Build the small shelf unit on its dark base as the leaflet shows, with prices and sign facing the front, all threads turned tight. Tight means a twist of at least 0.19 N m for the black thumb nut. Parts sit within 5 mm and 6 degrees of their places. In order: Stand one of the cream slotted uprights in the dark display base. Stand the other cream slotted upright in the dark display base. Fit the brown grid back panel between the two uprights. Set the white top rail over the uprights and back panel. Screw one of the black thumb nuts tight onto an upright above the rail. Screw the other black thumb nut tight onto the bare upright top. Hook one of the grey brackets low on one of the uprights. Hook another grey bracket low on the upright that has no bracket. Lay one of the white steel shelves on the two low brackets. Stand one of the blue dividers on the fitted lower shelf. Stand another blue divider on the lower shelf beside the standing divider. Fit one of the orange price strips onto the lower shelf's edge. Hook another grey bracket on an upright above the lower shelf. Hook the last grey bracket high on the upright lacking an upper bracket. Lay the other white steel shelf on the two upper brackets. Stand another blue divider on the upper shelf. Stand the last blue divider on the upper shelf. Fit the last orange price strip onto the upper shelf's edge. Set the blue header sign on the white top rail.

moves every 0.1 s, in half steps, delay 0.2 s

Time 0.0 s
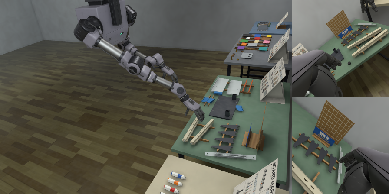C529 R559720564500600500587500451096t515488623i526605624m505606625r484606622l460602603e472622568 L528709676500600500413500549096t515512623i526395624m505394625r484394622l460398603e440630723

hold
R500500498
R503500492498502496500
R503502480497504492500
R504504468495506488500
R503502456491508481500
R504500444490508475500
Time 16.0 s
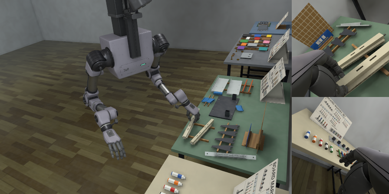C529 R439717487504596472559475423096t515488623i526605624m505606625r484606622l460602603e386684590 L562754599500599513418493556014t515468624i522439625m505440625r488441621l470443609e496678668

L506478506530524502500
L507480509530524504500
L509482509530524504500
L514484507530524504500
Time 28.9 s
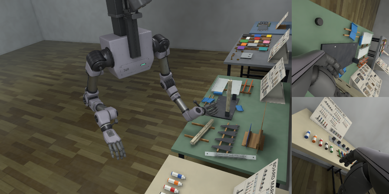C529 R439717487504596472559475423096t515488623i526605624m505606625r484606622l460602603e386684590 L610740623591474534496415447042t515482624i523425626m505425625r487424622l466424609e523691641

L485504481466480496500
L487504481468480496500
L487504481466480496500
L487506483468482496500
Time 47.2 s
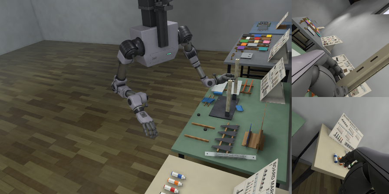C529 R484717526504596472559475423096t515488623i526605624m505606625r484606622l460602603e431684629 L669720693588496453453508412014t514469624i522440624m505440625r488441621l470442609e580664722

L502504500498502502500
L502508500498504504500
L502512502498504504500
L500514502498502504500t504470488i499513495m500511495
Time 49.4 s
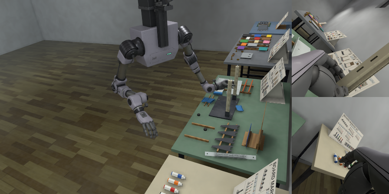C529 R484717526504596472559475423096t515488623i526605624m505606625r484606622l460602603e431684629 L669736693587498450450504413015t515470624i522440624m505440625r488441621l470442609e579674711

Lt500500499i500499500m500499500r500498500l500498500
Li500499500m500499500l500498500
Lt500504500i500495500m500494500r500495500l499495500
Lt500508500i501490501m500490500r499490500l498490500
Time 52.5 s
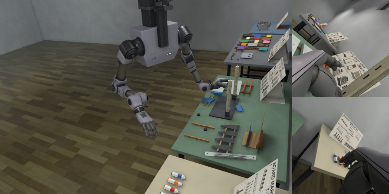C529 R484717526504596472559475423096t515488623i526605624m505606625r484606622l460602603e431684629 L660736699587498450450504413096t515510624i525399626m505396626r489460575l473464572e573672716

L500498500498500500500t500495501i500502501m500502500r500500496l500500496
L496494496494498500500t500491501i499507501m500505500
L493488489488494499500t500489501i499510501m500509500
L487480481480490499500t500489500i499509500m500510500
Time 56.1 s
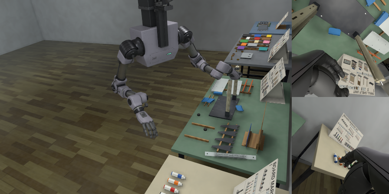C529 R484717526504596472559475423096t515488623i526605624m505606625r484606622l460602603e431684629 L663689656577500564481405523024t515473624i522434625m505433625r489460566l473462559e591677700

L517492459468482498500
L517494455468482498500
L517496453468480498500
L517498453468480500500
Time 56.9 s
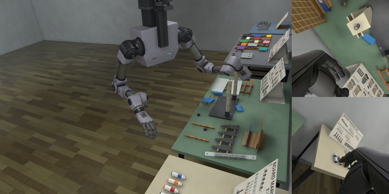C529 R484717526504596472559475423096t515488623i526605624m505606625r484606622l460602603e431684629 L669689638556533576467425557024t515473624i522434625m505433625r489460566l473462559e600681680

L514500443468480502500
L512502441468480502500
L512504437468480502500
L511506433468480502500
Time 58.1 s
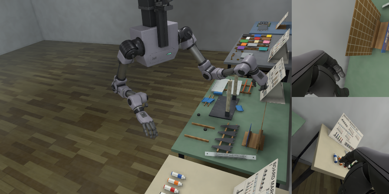C529 R484717526504596472559475423096t515488623i526605624m505606625r484606622l460602603e431684629 L673694593520583552438470573024t515473624i522434625m505433625r489460566l473462559e603680642

L494518417470480504500
L492520419468480504500
L489520423468478504500
L489524425468478504500
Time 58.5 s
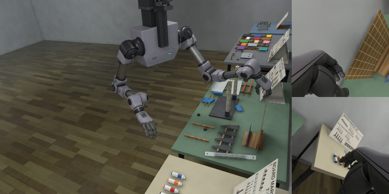C529 R484717526504596472559475423096t515488623i526605624m505606625r484606622l460602603e431684629 L672698575510593534429483568024t515473624i522434625m505433625r489460566l473462559e600678631

L489526429470478504500
L490526441472480504500
L493524449474480502500
L495520462480484503500
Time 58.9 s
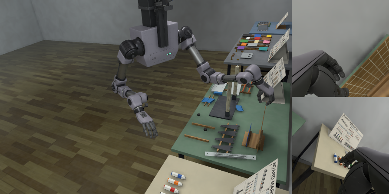C529 R484717526504596472559475423096t515488623i526605624m505606625r484606622l460602603e431684629 L669703558503599513419494558024t515473624i522434625m505433625r489460566l473462559e596677624

L496514472484490501500
L497508484490494501500
hold
L500500500500500500500
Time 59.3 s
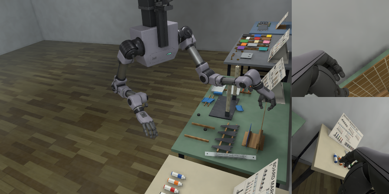C529 R484717526504596472559475423096t515488623i526605624m505606625r484606622l460602603e431684629 L668707550500600500413500550024t515473624i522434625m505433625r489460566l473462559e593677622

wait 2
L500504500
L500510500
L498516500
L498520500502500500500
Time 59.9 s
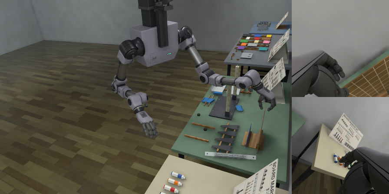C529 R484717526504596472559475423096t515488623i526605624m505606625r484606622l460602603e431684629 L668707550500600499413500549024t515473624i522434625m505433625r489460566l473462559e593677621

L500520500
L500520500
L500518500
L500516500
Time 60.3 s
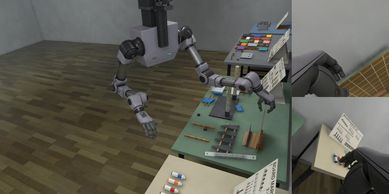C529 R484717526504596472559475423096t515488623i526605624m505606625r484606622l460602603e431684629 L667711550500600500413500549024t515473624i522434625m505433625r489460566l473462559e593677621

L500512500
L500508500
L500506500
hold
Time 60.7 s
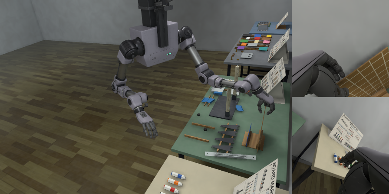C529 R484717526504596472559475423096t515488623i526605624m505606625r484606622l460602603e431684629 L667714550500600500413500549024t515473624i522434625m505433625r489460566l473462559e592678622

hold
Lt500498500i500502500m500502500
Lt500495500i500505500m500505500
Lt500495500m500505500
Lt500495500i500505500m500505500
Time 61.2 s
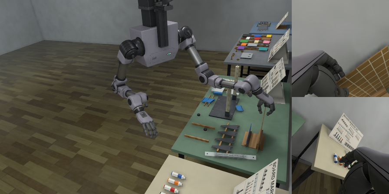C529 R484717526504596472559475423096t515488623i526605624m505606625r484606622l460602603e431684629 L667715550500600500413500549024t515472624i522434625m505434625r489460566l473462559e592678622

Lt500495500i500505500m500505500
Lt500495500i500505500m500505500
Lt500495500i499505500m500505500
Lt500495500i499505500m500505500
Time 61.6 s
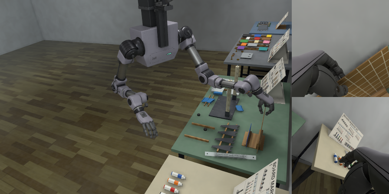C529 R484717526504596472559475423096t515488623i526605624m505606625r484606622l460602603e431684629 L667715550500600500413500549011t515466625i522440625m505440625r489460566l473462559e592678622

Lt500495500i499506500m500505500
Lt500498500i500504500m500503500
Lt501488495i500506497m500505497r500500499l500500499
Lt503476488i499511494m500510493r500500497l500500497
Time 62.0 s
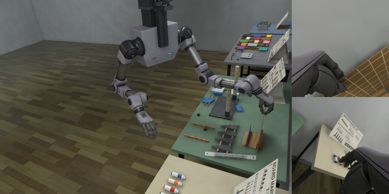C529 R484717526504596472559475423096t515488623i526605624m505606625r484606622l460602603e431684629 L667715550500600500413500549001t515461625i521446626m505446626r489460566l473462559e592678622

Lt504468483i499515492m500514491
Lt504470485r500500497l500500498
Lr500500497l500500498
L500494500r500500497l500500498
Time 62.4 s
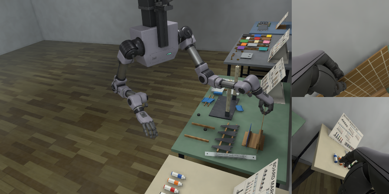C529 R484717526504596472559475423096t515488623i526605624m505606625r484606622l460602603e431684629 L667715550500600500413500549000t515459624i521447625m505447625r489460564l473462557e592678622

L500490500i499516493r500500497l500500498
L500482500
L502474500t505471485r500499497l500499498
L502462500
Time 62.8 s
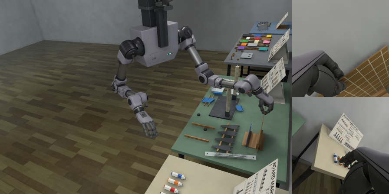C529 R484717526504596472559475423096t515488623i526605624m505606625r484606622l460602603e431684629 L667715550500600500413500549000t515459624i521447625m505447625r489460560l473462555e592678622

L500458500
L500454498r500499499l500499498
L500458500
L502462500
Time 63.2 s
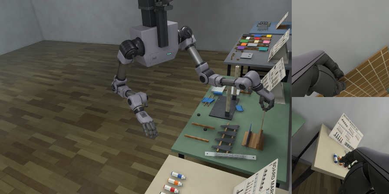C529 R484717526504596472559475423096t515488623i526605624m505606625r484606622l460602603e431684629 L667708550500600500413500549000t515459624i521447625m505447625r488459557l473461553e593677621

L500474500r500499499l500499499
L500486498
hold
L500498500
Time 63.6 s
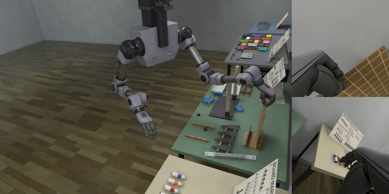C529 R484717526504596472559475423096t515488623i526605624m505606625r484606622l460602603e431684629 L668700550500600500413500549000t515459623i521446625m505447625r488458556l472460551e594675620

hold
L498498498
L495486490500506500500
L487468479500514500500
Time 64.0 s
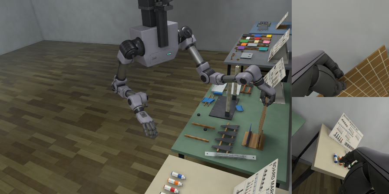C529 R484717526504596472559475423096t515488623i526605624m505606625r484606622l460602603e431684629 L667700550500600500413500549000t515459623i521446625m505447625r488458556l472460550e594675620

L480448467498524500500
L473432456498530502500
L465424451498534502500
L462418447498538502500i499517492m500513493r500499500
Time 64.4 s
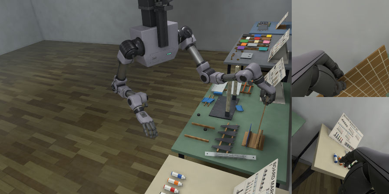C529 R484717526504596472559475423096t515488623i526605624m505606625r484606622l460602603e431684629 L665693546500600500418500558000t515459623i521446625m505447625r488458556l472460550e594673617

L460416447498540504500
L459414449498538504500
L457414451496538502500
L453418455496538502500
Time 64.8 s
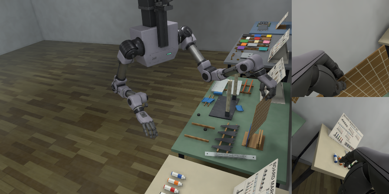C529 R484717526504596472559475423096t515488623i526605624m505606625r484606622l460602603e431684629 L657677535498600499436500577000t515459623i521447625m505447625r488457556l472460550e595666608

L453420459496538502500
L453418459496538502500
L453414459494538502500
L451416458494538502500
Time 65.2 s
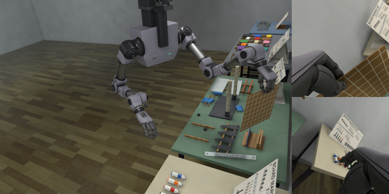C529 R484717526504596472559475423096t515488623i526605624m505606625r484606622l460602603e431684629 L647660526497600497460502592000t515459623i521447625m505447625r488457556l472460550e596657599

L452422463496536500500
L456426467496532500500
L464440473496526500500
L475458482498518500500
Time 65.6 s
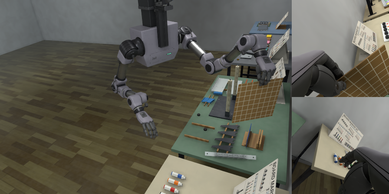C529 R484717526504596472559475423096t515488623i526605624m505606625r484606622l460602603e431684629 L637642517496600494487505599000t515459623i521447625m505447625r488457556l472460550e596644591

L487476491498510500500
hold
hold
hold
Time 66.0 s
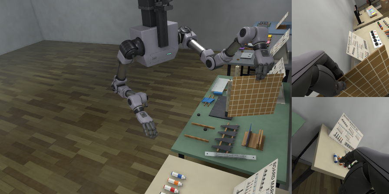C529 R484717526504596472559475423096t515488623i526605624m505606625r484606622l460602603e431684629 L631633513495600493502507600000t515459623i521447625m505447625r488457556l472460550e596636588

B500499502
Lt505472486i499518491 B501497507
B501495515
B502492523
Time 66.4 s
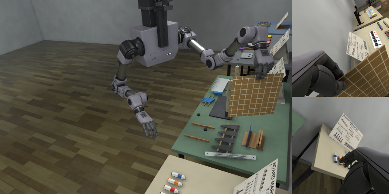C529 R484717526504596472559475423096t515488623i526605624m505606625r484606622l460602603e431684629 L631633513495600493502507600000t515459623i521447625m505447625r488457556l472460550e596637588

B503489532
B503487540
B504485546
B505482552
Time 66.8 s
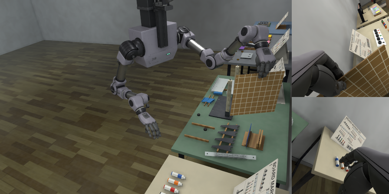C529 R489717523506596473564475427096t515488623i526605624m505606625r484606622l460602603e429684622 L637633519495600492495507600000t515459624i521447625m505447625r488457556l472460550e597637591

B505480558
B506479565
L500498500502500500500 B506478569
B507476575
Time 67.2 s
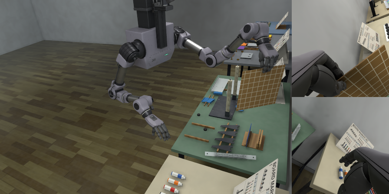C529 R502717516510596474574475438096t515488623i526605624m505606625r484606622l460602603e428684605 L648633535497600492480507598000t515459624i521447625m505447625r488457556l472460550e598637600

B507474577
B508473581
B508473583
B509472584
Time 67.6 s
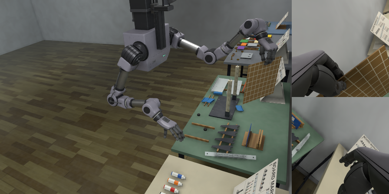C529 R522717510515596476586475455096t515488623i526605624m505606625r484606622l460602603e431684581 L661633560498600492459507591000t515459624i521447625m505447625r488457556l472460550e597636613

B509472585
B508472585
B508473583
B508473583
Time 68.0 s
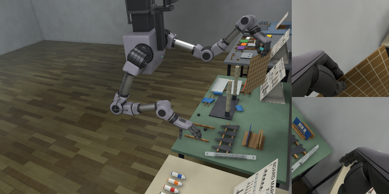C529 R546717509520596481594476478096t515488623i526605624m505606625r484606622l460602603e440684555 L668633592500600492438507578000t515459624i521447625m505447625r488457556l472460550e593636627

B508474580
B507474577
L500500500 B507476574
B506478568
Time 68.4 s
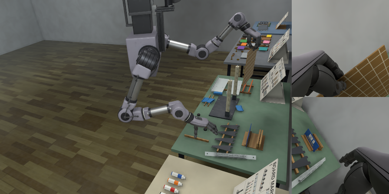C529 R569717514524596486597475501096t515488623i526605624m505606625r484606622l460602603e454684533 L667633623502600492421507561000t515459624i521447625m505447625r488457556l472460550e586636640

B506479564
B505481557
B505483551
B504486543
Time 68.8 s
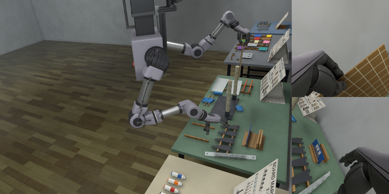C529 R586717522527596492595475521096t515488623i526605624m505606625r484606622l460602603e470684517 L660633649504600493410507544000t515459624i521447625m505447625r488457556l472460550e578636649

B503488536
B502490529
B501493521
B501496512
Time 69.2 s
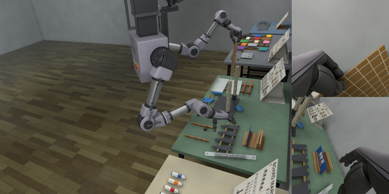C529 R597717529528596495591475533096t515488623i526605624m505606625r484606622l460602603e483684509 L653633665505600493405507531000t515459624i521447625m505447625r488457556l472460550e571636654

hold
hold
hold
hold
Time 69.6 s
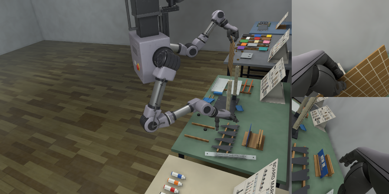C529 R600717531528596497589475537096t515488623i526605624m505606625r484606622l460602603e487684506 L650633670505600493404507527000t515459624i521447625m505447625r488457556l472460550e569636655

hold
L503494490500506500500
L505490480500512500500
L510486473500518498500
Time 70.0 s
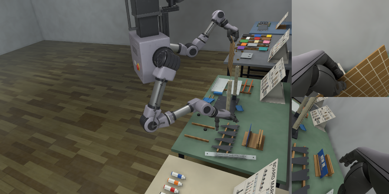C529 R600717531528596497590475537096t515488623i526605624m505606625r484606622l460602603e487684506 L651633670505600494404507527000t515459624i521447625m505447625r488457556l472460550e569636655

L514488469502522498500
L516492469502526498500
L516494473502526496500
L515498481502520496500
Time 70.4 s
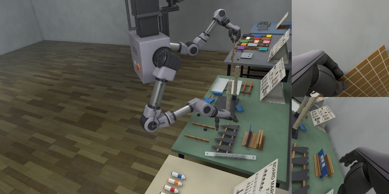C529 R600717531528596497589475537096t515488623i526605624m505606625r484606622l460602603e487684506 L652631664505600494408507539000t515459624i521447625m505447625r488457556l472460550e571633653

L513502487502514498500
L506502494500508498500
hold
hold
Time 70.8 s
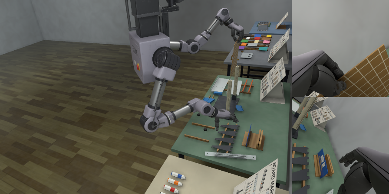C529 R600717531528596497590475537096t515488623i526605624m505606625r484606622l460602603e487684506 L656630660506600495415508552000t515459624i521447625m505447625r488457556l472460550e572629652

hold
L500500500
L500502500
L502504500
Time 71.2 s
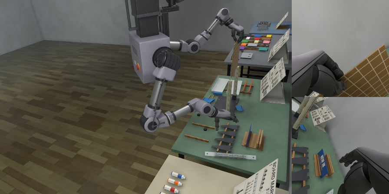C529 R600717531528596497590475537096t515488623i526605624m505606625r484606622l460602603e487684506 L656630660507600494416509553000t515459624i521447625m505447625r488457556l472460550e572629653

L502506498502500498500
L500506498
L500508500
L500506500500500498500
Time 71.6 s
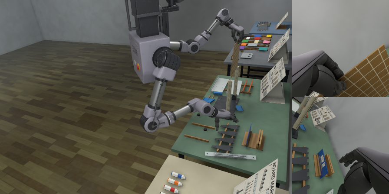C529 R600717531528596497589475537096t515488623i526605624m505606625r484606622l460602603e487684506 L656631660507600495416509553000t515459624i521447625m505447625r488457556l472460550e572629652

L500504500
L500502500
L502502500
hold
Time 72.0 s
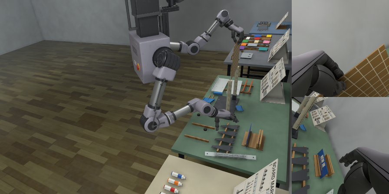C529 R600717531528596497590475537096t515488623i526605624m505606625r484606622l460602603e487684506 L656633660508600495416509553000t515459624i521447625m505447625r488457556l472460550e571631652

hold
hold
Lt505473487i498519491
L500500502
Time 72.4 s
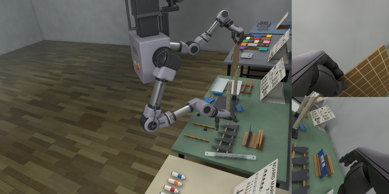C529 R600717531528596497590475537096t515488623i526605624m505606625r484606622l460602603e487684506 L656633660508600495416509553000t515459624i521447625m505447625r488457556l472460550e571631652

L502500502
L502500502
L502498502
hold
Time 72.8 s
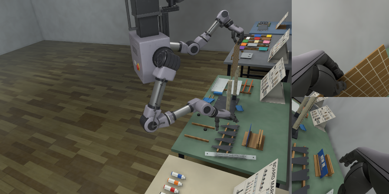C529 R600717531528596497590475537096t515488623i526605624m505606625r484606622l460602603e487684506 L656633660508600495416509553000t515459624i521447625m505447625r488457556l472460550e571631652

hold
hold
hold
hold
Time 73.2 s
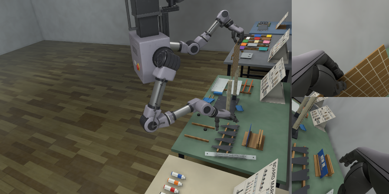C529 R600717531528596497590475537096t515488623i526605624m505606625r484606622l460602603e487684506 L656633660508600495416509553000t515459624i521447625m505447625r488457556l472460550e572631652

hold
hold
L498498500
L498498500500502498500
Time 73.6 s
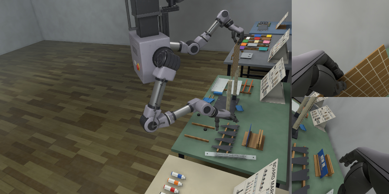C529 R600717531528596497590475537096t515488623i526605624m505606625r484606622l460602603e487684506 L656633660508600495416509553000t515459624i521447625m505447625r488457556l472460550e572631652

hold
hold
L500498498
hold
